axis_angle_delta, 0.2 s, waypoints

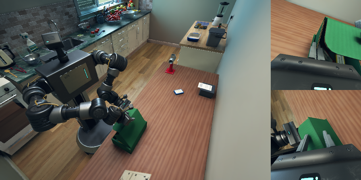R 629 11 207, 0 63 -78, 97 -18 -15, 48. L 603 86 121, 86 13 -49, 17 -99 3, 2. Base. Camera 954 -325 883, -45 56 -69, 80 60 -4

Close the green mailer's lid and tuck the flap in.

right position: 0.1 0.1 -0.9; rotation: -0.88 -0.18 -0.44 0.5
left position: 0.0 0.2 0.1; rotation: -0.01 0.67 0.74 0.9; gripper: 0.3
